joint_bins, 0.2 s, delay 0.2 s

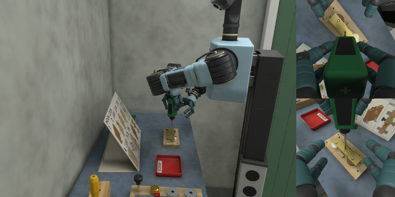R joints -52 31 21 120 101 -59 -1, 281 -236 153, 39 77 -50, 89 -45 0, 69, tips 19 -43 131, 19 43 131, -19 43 131, -19 -43 131. L joints 68 -14 -91 80 -112 91 -114, 316 -162 202, 0 0 -100, -89 46 0, 35, tips 19 25 130, 19 -26 130, -19 -25 130, -19 24 130. Torso joints 841. Base. Camera 47 1083 706, 30 -89 -33, -95 -32 1

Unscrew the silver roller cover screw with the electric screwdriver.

128 128 128 128 128 128 128 159 128 128 128 128 128 128 128 128 128 128 128 128 128 128 128 128 128 128 128 46 128 128 128 128 128 128 128 128 128 128 128 128 128 128 128 128
